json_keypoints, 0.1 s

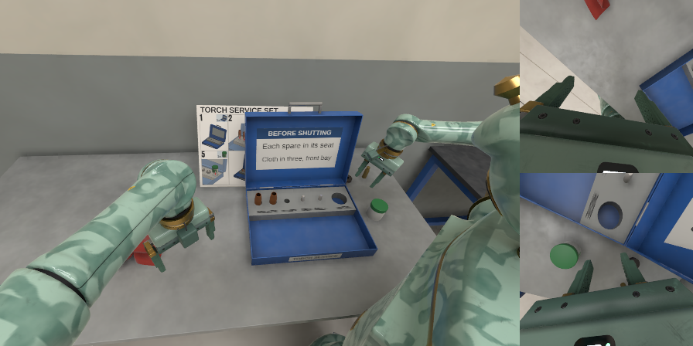R 384 -394 113, 14 12 -98, 99 6 15, 50. L 490 226 189, 0 0 -100, 0 -100 0, 110. Base. Camera 193 304 688, 53 -50 -69, -66 -75 5
{"right": {"points": [367.7, -407.9, 230.9, 349.7, -395.5, 107.7, 419.2, -391.6, 118.1]}, "left": {"points": [490.5, 226.1, 309.3, 490.5, 161.0, 189.3, 490.4, 291.0, 189.2]}, "base": [0.0, 0.0, 0.000]}

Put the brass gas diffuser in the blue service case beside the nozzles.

{"right": {"points": [382.9, -455.0, 222.0, 357.0, -454.3, 99.7, 425.8, -440.9, 105.4]}, "left": {"points": [490.7, 225.9, 309.2, 490.8, 160.8, 189.2, 490.6, 290.8, 189.2]}}
